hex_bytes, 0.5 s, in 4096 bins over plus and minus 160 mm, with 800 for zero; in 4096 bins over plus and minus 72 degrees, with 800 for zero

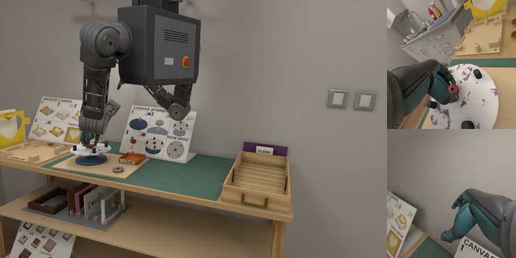R -421 144 1644, -46 85 25, 6 -25 97, 48, tips 15 3 124, 15 90 125, 6 44 74, -10 40 66. L -515 434 1380, -1 100 0, 88 0 47, 24, tips 16 -27 125, 23 -66 125, 6 -66 125, -10 -43 55. Base. Camera 533, 1 23 97, 100 -5 0

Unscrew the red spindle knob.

8008008008008008007F480080080080080080080080080080080080080C8087FF7FF809842A5F7F68F082380D78080D7FB76881E800800800800800800
